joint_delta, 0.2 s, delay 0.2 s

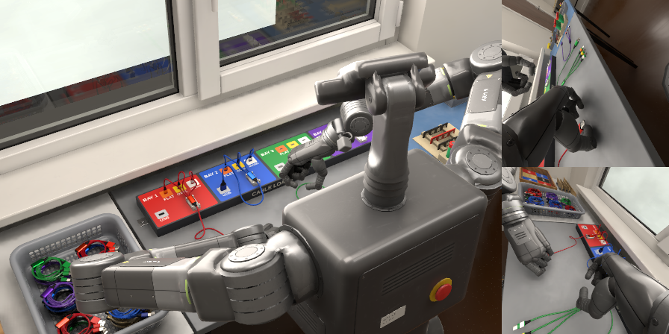R joints 108 56 -125 119 89 -26 16, 399 -133 102, -18 17 -97, 68 73 0, 8, tips 17 31 106, 18 64 108, 6 43 74, -10 40 66, -22 39 59. L joints 65 35 -103 127 17 -54 23, 330 5 -2, 38 6 -92, -16 99 0, 22, tips 17 -21 106, 17 -72 107, 6 -44 72, -10 -41 62, -21 -39 57. Torso joints 243. Base. Camera -482 551 1160, 64 -39 -67, -52 -85 0

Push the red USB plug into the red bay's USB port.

R500500500500500499500499t500500500i500500500m500500500r500500499l500500500 L507502503509509494499486t501489497i502509497m500500498r500501499l501500499 B500500500
